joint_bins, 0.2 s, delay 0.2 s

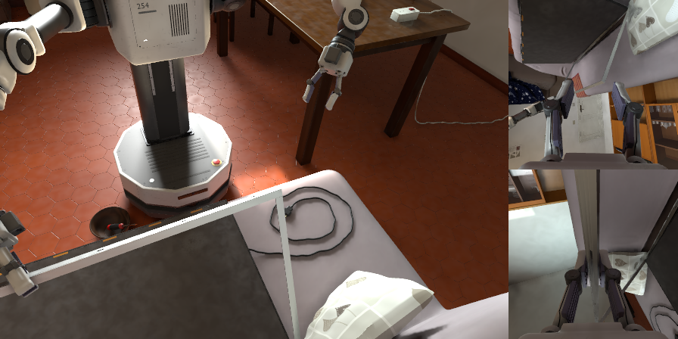R joints 106 26 40 -96 40 -14, 871 -459 864, 89 33 -32, -32 -3 -95, 13. L joints 144 20 93 48 -40 -112, 665 252 926, 44 -60 -67, 85 51 10, 53. Torso joints 469. Camera 1263 -254 1465, -59 33 -73, 43 90 7

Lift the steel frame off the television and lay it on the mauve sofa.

147 123 155 140 114 107 18 128 128 128 128 128 128 140 128
